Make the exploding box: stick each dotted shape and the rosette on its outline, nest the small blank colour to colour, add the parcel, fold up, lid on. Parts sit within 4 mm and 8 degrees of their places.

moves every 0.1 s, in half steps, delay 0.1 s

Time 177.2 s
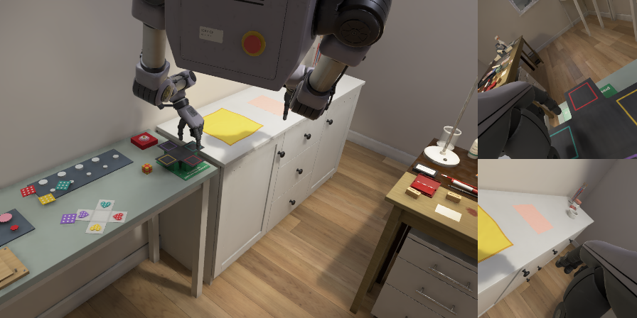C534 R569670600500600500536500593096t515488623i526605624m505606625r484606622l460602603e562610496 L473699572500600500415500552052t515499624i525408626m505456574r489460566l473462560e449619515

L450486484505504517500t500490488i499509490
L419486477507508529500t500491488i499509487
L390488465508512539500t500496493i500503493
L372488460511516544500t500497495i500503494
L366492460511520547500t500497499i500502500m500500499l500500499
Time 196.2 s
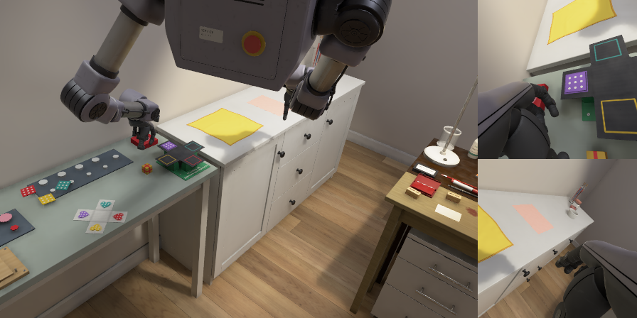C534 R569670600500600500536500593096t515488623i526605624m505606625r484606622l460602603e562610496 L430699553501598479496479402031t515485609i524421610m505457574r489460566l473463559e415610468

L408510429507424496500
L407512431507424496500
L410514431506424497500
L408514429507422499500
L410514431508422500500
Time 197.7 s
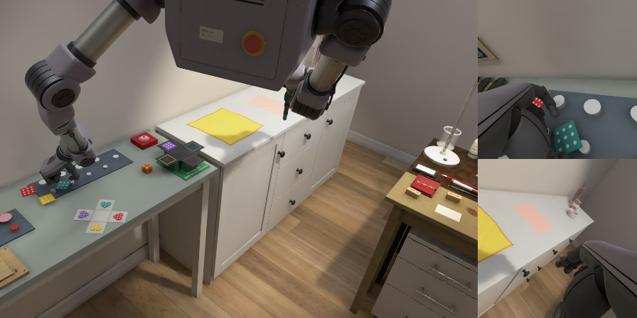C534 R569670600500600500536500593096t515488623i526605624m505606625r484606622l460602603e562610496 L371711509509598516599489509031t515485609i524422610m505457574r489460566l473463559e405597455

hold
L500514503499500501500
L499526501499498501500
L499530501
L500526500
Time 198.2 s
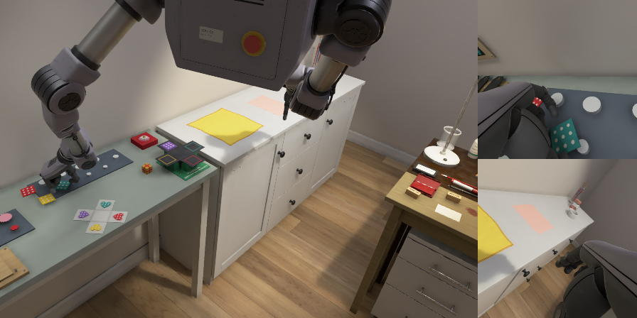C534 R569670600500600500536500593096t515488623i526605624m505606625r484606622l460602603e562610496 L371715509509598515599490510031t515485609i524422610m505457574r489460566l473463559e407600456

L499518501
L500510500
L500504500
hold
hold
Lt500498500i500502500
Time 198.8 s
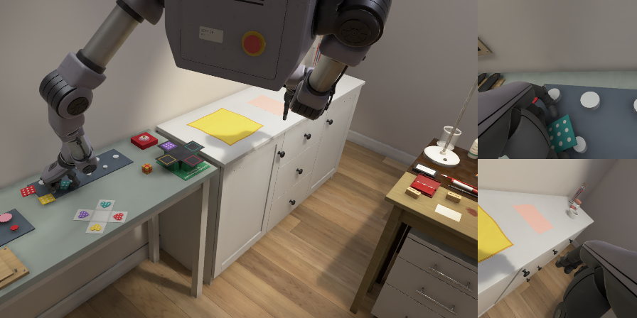C534 R569670600500600500536500593096t515488623i526605624m505606625r484606622l460602603e562610496 L371718510508599515599490510031t515485609i524422610m505457574r489460566l473463559e410604458

Lt500495500i499505500
Lt500495500
Li499504500
Lt500495500i499505500
Li499506500
Lt500500499i500501499
Lt501498499i500503498m500500498r500500498l500500499
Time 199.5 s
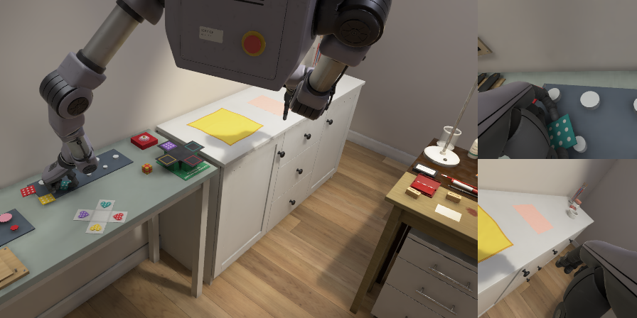C534 R569670600500600500536500593096t515488623i526605624m505606625r484606622l460602603e562610496 L371718509509599515599490510022t515480609i523428610m505457574r489460566l473463559e410604458

Lt501497499i500503498m500500497r500500497l500500497
Lt501495499i500504499m500500497
Li500504499m500500497r500500497
Lm500500497r500500497l500500498
Lm500500497l500500498
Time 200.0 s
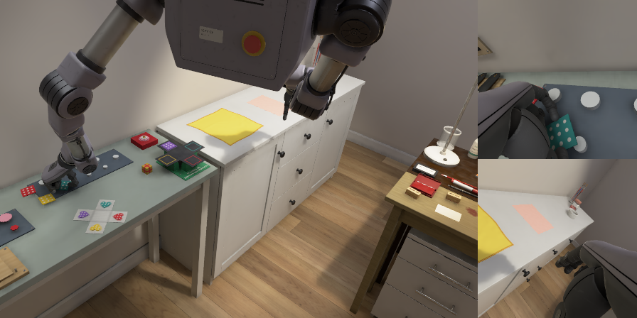C534 R569670600500600500536500593096t515488623i526605624m505606625r484606622l460602603e562610496 L371718509509599515599490510022t515480608i523429609m505457571r489460563l473463557e410604458

Lm500500497r500500497l500500498
L500496500
L500490500m500500497r500499498l500499498
L500484500
L501478501500502500500
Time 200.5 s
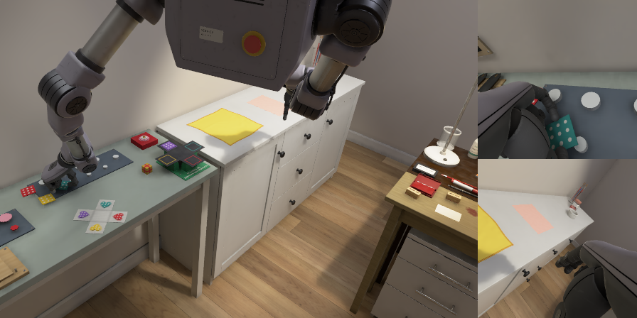C534 R569670600500600500536500593096t515488623i526605624m505606625r484606622l460602603e562610496 L371717509509599515599490510022t515479608i523429609m505457567r489460559l473462554e409603458

L512472508500508500500i500504499m500499499r500499499l500499499
L526470520500516500500
L552472536499532501500
L578474553497548503500
L599476564497560503500
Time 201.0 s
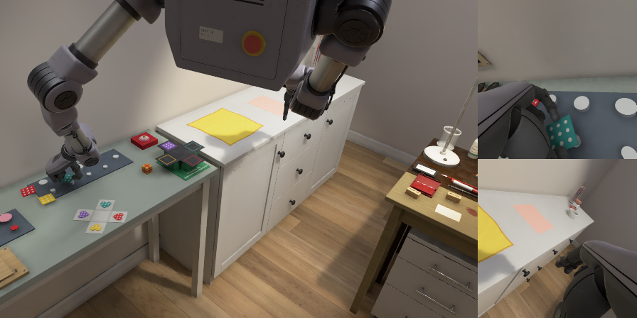C534 R569670600500600500536500593096t515488623i526605624m505606625r484606622l460602603e562610496 L374711512509599514599490502022t515479608i523429610m505456565r488458558l473461552e406598454

L609476571498566504500
L610480573498568504500
L610482573498568504500
L609482571498566504500
L610482573498568504500
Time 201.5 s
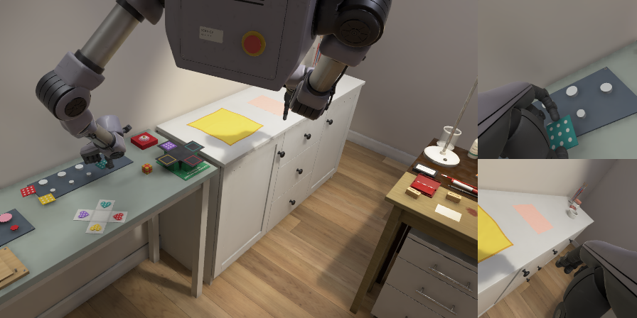C534 R569670600500600500536500593096t515488623i526605624m505606625r484606622l460602603e562610496 L403705530511599505584494445022t515479608i523429610m505456565r488458558l472461552e412602452

L609484571501568504500
L611484574501568504500
L609486571501566504500
L613486573501570504500
L609492569501568504500
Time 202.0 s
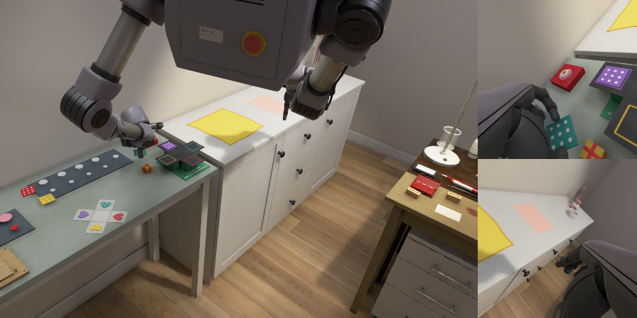C534 R569670600500600500536500593096t515488623i526605624m505606625r484606622l460602603e562610495 L431700549507600499539497408022t515479608i523429610m505456565r488458558l472461552e423612456

L610498570503568503500
L610502573503568503500
L610504573504570504500
L605504567506566503500
L590506556504558502500
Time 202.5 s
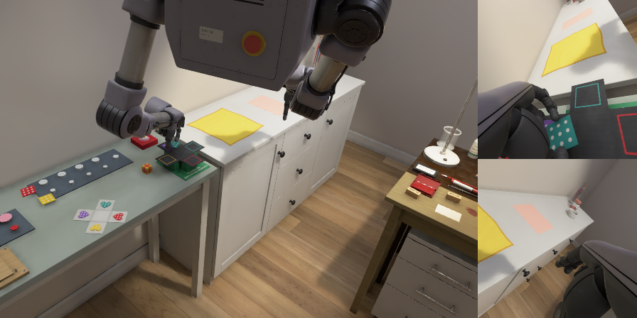C534 R569670600500600500536500593096t515488623i526605624m505606625r484606622l460602603e562610495 L459700567502600499480499402022t515479608i523429610m505456565r488458558l472461552e439622470

L565510541501542501500
L543510529501528501500
L518508511500514500500
L504502502
hold
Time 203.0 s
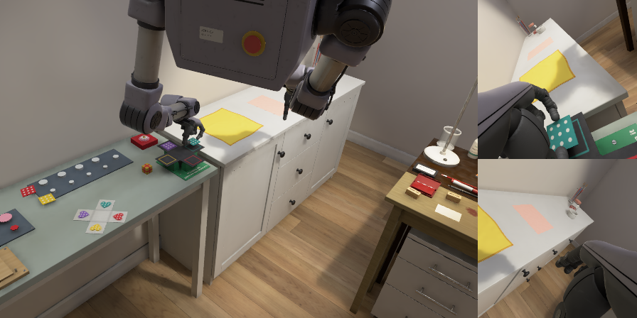C534 R569670600500600500536500593096t515488623i526605624m505606625r484606622l460602603e562610495 L475702576501600501449501414022t515479608i523429610m505456565r488458558l472461552e448625482

L499500499
hold
hold
hold
L497502500
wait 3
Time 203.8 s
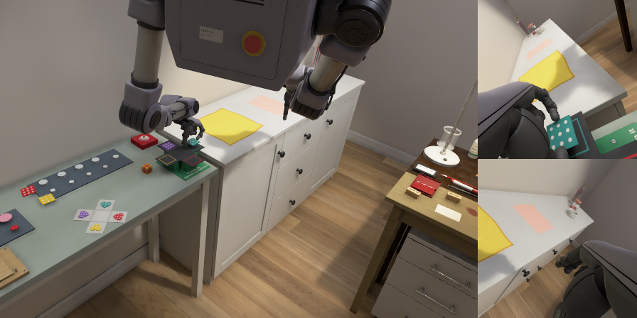C534 R569670600500600500536500593096t515488623i526605624m505606625r484606622l460602603e562610496 L474702576501600500449501414022t515479608i523429610m505456565r488458558l472461552e447625482

L503510500501498501500
L504520499
L504524499501498501500
L500520500
L500514500
L500508500t500497499i500503499
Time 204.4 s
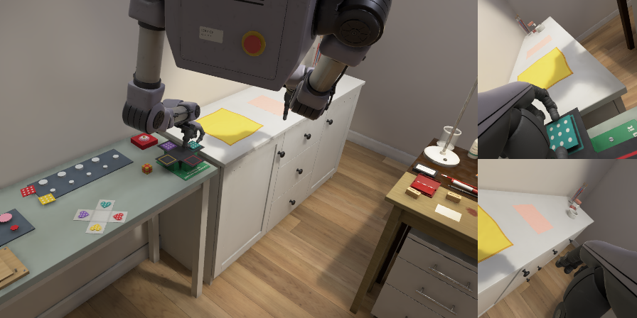C534 R569670600500600500536500593096t515488623i526605624m505606625r484606622l460602603e562610496 L475705576500600501450501413022t515479608i523429610m505456565r488458558l472461552e450625483

Lt500499500i500501500
L500502500t500501500i500499500
hold
Lt500502500i500498500
Lt500504500i500496500m500501504r500501503l500501503
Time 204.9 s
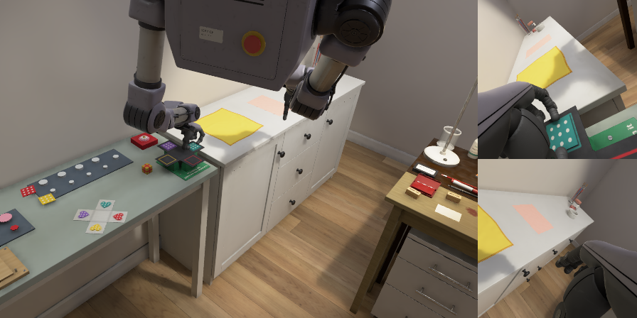C534 R569670600500600500536500593096t515488623i526605624m505606625r484606622l460602603e562610496 L475707576500600501450501413023t515480608i523428610m505456565r488458558l472461552e450625483

Lt500503500i500496500m500500506r500501505l500501505
Lm500500506r500502506
Lm500500505r500501505l500501504
Lm500500504
L500498500r500500502
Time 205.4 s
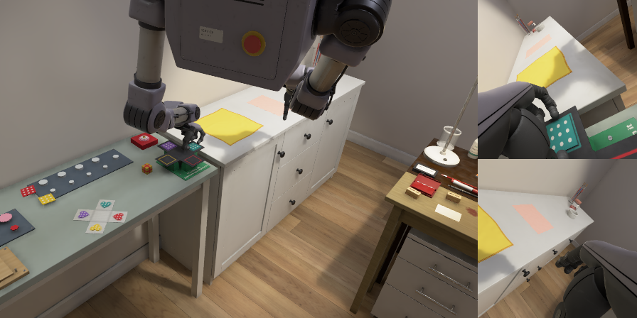C534 R569670600500600500536500593096t515488623i526605624m505606625r484606622l460602603e562610496 L475707576500600501450501413028t515483608i524424610m505456571r489460564l473462557e450625483

L500494500l500500501
L497488497499500501500r500500501
L488486487487500507500
L477488475477500513500
L472492469471500516500
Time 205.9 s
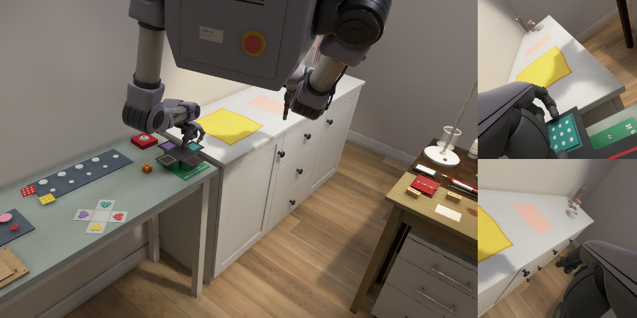C534 R569670600500600500536500593096t515488623i526605624m505606625r484606622l460602603e562610496 L474705575499600498450498413028t515483608i524424610m505456574r489460566l473463559e449625482

L472496466472500517500
L483496478481500512500
hold
hold
hold
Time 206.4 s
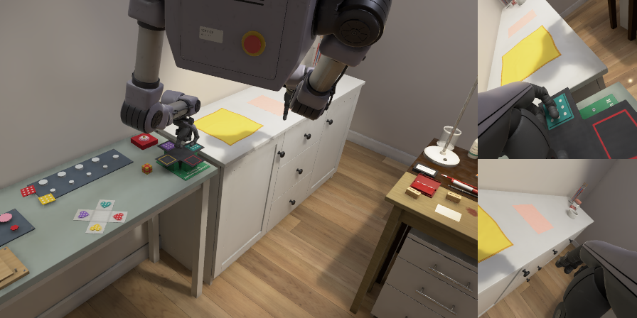C534 R569670600500600500536500593096t515488623i526605624m505606625r484606622l460602603e562610496 L468704568488597480451477416028t515483608i524424610m505456574r489460566l473463559e448625483

hold
hold
L501502501
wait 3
L500504500
L501510499
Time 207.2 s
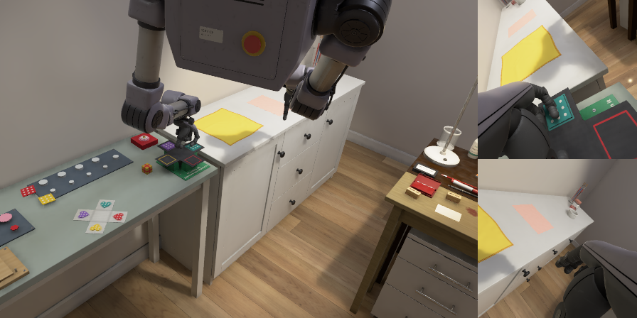C534 R569670600500600500536500593096t515488623i526605624m505606625r484606622l460602603e562610496 L468704568488597480451477416028t515483608i524424610m505456574r489460566l473463559e448625483

L501512499
L500512500
hold
Li500498501
Li500497502
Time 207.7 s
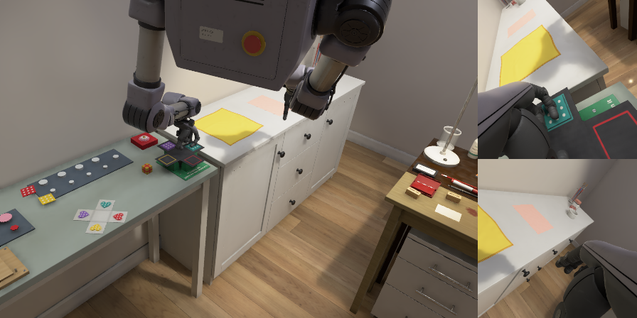C534 R569670600500600500536500593096t515488623i526605624m505606625r484606622l460602603e562610496 L469706569488597481451477416027t515483608i523426608m505456574r489460566l473463559e449625484

Li500496502
hold
Li500495503
hold
L499502496i500494503
L496494496499498501500
L488484490500490500500t500502501i501492503
L475474482500480500500
L449470462501460499500i500499500
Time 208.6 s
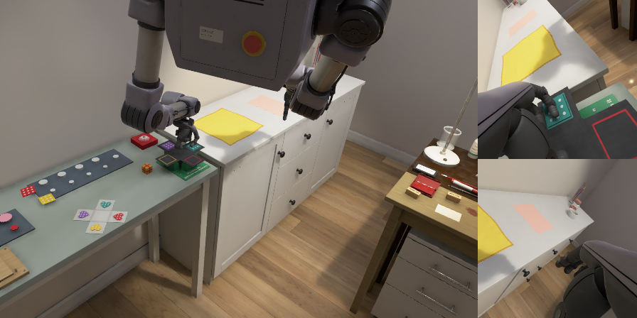C534 R569670600500600500536500593096t515488623i526605624m505606625r484606622l460602603e562610496 L468704568489598481453478414030t515484609i524421611m505456574r489460566l473463559e448625482

L427472447504442499500i500503499
L408486432504428499500
L403498429506420500500i500503499
L399504425507416502500
L399508425507418502500
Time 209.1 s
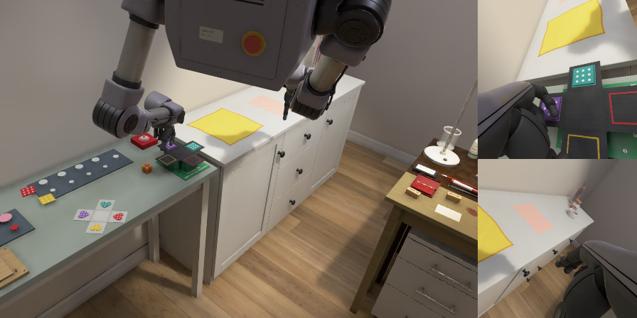C534 R569670600500600500536500593096t515488623i526605624m505606625r484606622l460602603e562610496 L450699555500598481502481402032t515485609i524421611m505456574r489460566l473463559e434619465

L397508423507416502500
L400508426507418505500
L400510423505416506500
L403512426505418506500
L400512423505416506500
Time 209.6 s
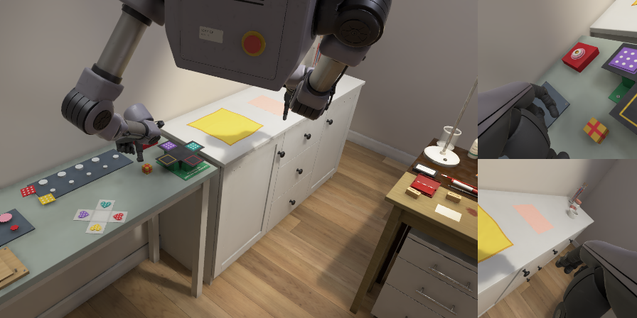C534 R569670600500600500536500593096t515488623i526605624m505606625r484606622l460602603e562610496 L427701538508599489561486422031t515485609i524422610m505456574r489460566l473463559e423610452

L403512426504418507500
L401514425501416507500
L403516426501416507500
L401516425501416507500
L401516425498416507500
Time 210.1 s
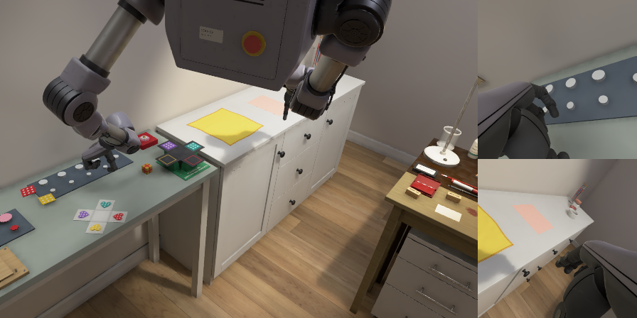C534 R569670600500600500536500593096t515488623i526605624m505606625r484606622l460602603e562610496 L402704519508600499598492483031t515485609i524422610m505456574r489460566l473463559e415603451

L403516429495418507500
L403518429495418507500
L410518434495422507500
L421520440496430504500
L441522456497446503500
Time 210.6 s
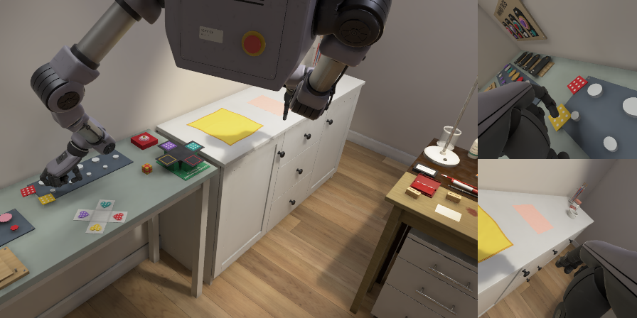C534 R569670600500600500536500593096t515488623i526605624m505606625r484606622l460602603e562610495 L374709499500600501582499558031t515485609i524422610m505456574r489460566l473463559e405600459

L464520473499468501500
L485514487497484500500
hold
hold
hold
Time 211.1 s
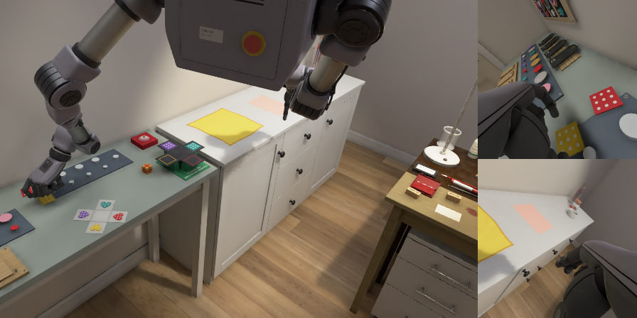C534 R569670600500600500536500593096t515488623i526605624m505606625r484606622l460602603e562610495 L365712492499600499563501578031t515485609i524422610m505456574r489460566l473463559e405601465

L501514499
L501526499
L501530499
L500524500
L500516500
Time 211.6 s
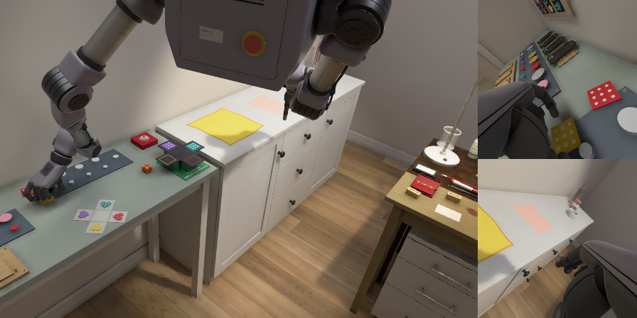C534 R569670600500600500536500593096t515488623i526605624m505606625r484606622l460602603e562610495 L365716492499600499563501578031t515485609i524422610m505456574r489460566l473463559e408605467

L500510500
L500504500
L500504500
Lt501498500i500502499
Lt501495500i500505499
hold
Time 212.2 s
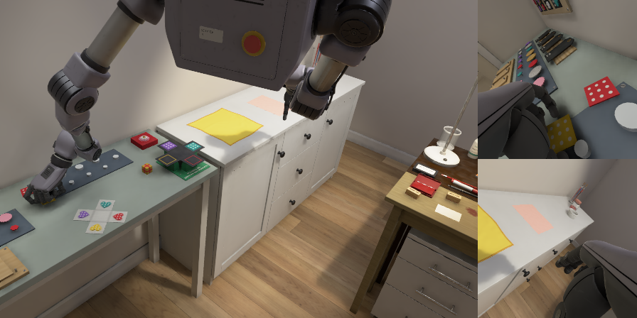C534 R569670600500600500536500593096t515488623i526605624m505606625r484606622l460602603e562610496 L365719492499600499563501578030t514484608i524423610m505456574r489460566l473463559e410607469

Li500505500
Lt500495501i499505500
Li499505500
Lt500499501i500502500
Lt501499500i500502499
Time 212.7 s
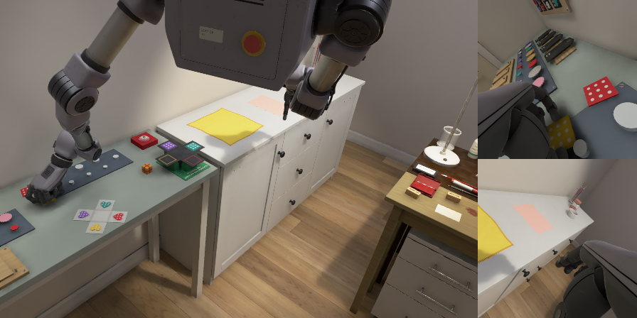C534 R569670600500600500536500593096t515488623i526605624m505606625r484606622l460602603e562610496 L365719492499600499563501578023t515480608i523429610m505456574r489460566l473463559e410607469

Lt501497499i500504498m500500497r500500497l500500498
hold
Lt501495500i500505499m500500497r500500497l500500497
Lm500500497r500500497
Lm500500497r500500497l500500498
Lt501495499m500500497l500500498
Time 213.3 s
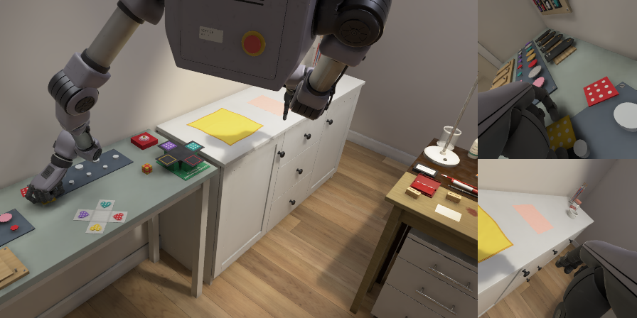C534 R569670600500600500536500593096t515488623i526605624m505606625r484606622l460602603e562610496 L365719492499600499563501578023t515480608i523430610m505456570r489460562l473463556e410607469

L500498497m500500497r500499497l500500498
L500492497
L500484497m500500497l500499498
L501478501500502500500r500499499
L510474508500510500500
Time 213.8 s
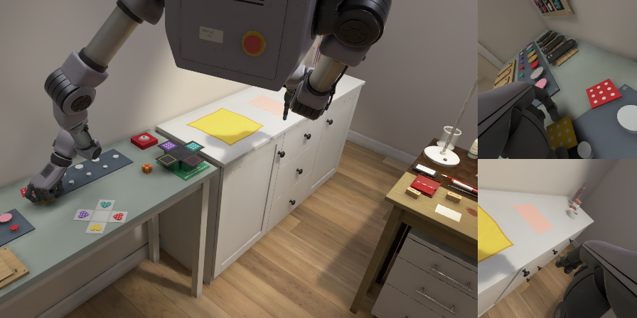C534 R569670600500600500536500593096t515488623i526605624m505606625r484606622l460602603e562610496 L365716492499600499563501578022t515480608i523430610m505456565r488459558l473462553e409606468

L521472514500520500500
L541474527500540500500l500499499
L561478539501558499500
L577482549501572499500
L581482553501580499500
